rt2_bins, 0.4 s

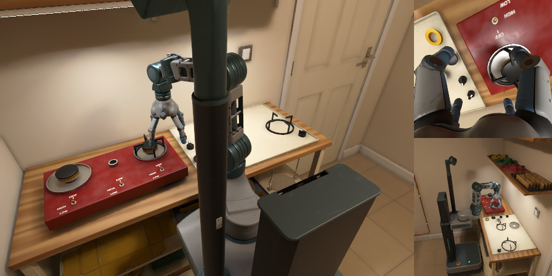R 500 83 152, 0 1 -100, 91 42 1, 157, tips 0 -88 157, 88 0 158, 0 88 158, -88 0 157. Base. Camera -341 304 711, 74 -35 -57, -45 -89 -3

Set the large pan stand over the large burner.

0 126 41 127 128 127 108 6 128 128 128 128 128 128 128 128 128 128 128 128 128 128 128
